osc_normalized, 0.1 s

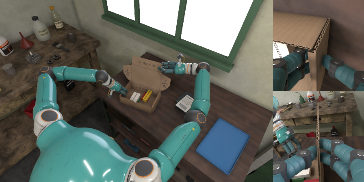R 665 -45 1059, -9 96 -25, 99 5 -16, 0, tips 0 -7 145, 12 7 146, -12 7 147. L 529 150 870, 39 -25 -88, 1 96 -27, 4, tips 0 12 145, 12 -8 146, -12 -10 147. Base. Camera -66 -305 1735, 57 34 -75, 47 -88 -4

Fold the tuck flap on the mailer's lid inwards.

[-0.030, -0.001, -0.007, 0.010, -0.158, 0.000, 1.00, 0.000, 0.000, 0.000, 0.000, 0.000, 0.000, 0.000, 0.000, 0.000, 0.000, 0.000, 0.000, 0.000, 0.000, 0.000, 1.00, 0.000, 0.000, 0.000, 0.000, 0.000, 0.000, 0.000, 0.000, 0.000, 0.000, 0.000, 0.000]
